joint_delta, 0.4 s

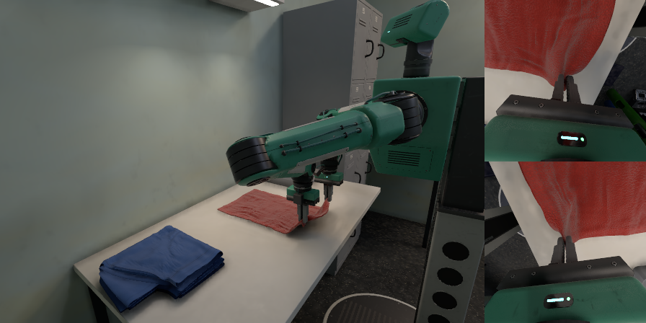R joints 75 20 -111 127 -115 77 25, 315 -22 76, -4 1 -100, 100 -6 -4, 4. L joints 76 53 -113 136 61 -74 -4, 336 205 78, -4 0 -100, -100 6 4, 7. Torso joints 710. Base. Camera 0 1029 572, 57 -77 -29, -81 -58 -4

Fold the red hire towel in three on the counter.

R528524539467599493419496 L538494528463609483441501 B500500500
